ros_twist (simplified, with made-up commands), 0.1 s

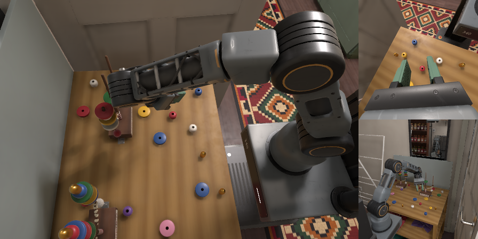R 428 -167 176, -62 -40 -68, -54 84 0, 39. Base. Camera 478 187 716, -9 -43 -90, -99 9 6

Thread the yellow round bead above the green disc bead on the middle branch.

twist: {linear: {x: -0.026, y: -0.040, z: -0.037}, angular: {x: 0.05, y: -0.07, z: -0.69}}
gripper: {position: 0.039}
cmd_vel: {linear: {x: 0.000, y: 0.000}, angular: {z: 0.00}}
